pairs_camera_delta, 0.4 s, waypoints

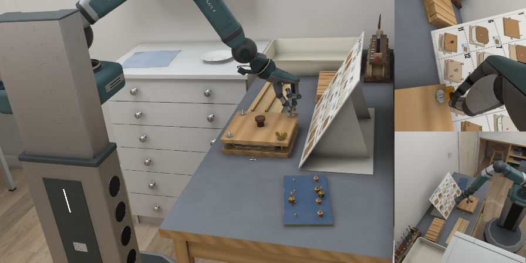R 292 -75 1495, 25 95 17, 93 -29 23, 0, tips 16 40 124, 16 53 125, 6 45 63. Base. Camera 711, -12 -89 -44

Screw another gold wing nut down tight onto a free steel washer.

position x=+1 y=-4 z=-9 rotation rx=+0.3 ry=+0.0 rz=+0.1 grip=+1 thumb thumb_x=+3 thumb_y=+13 thumb_z=-5 index index_x=+2 index_y=-13 index_z=-5 middle middle_x=+0 middle_y=+0 middle_z=+0 | base forward=+0 left=+0 turn_left=+0.0
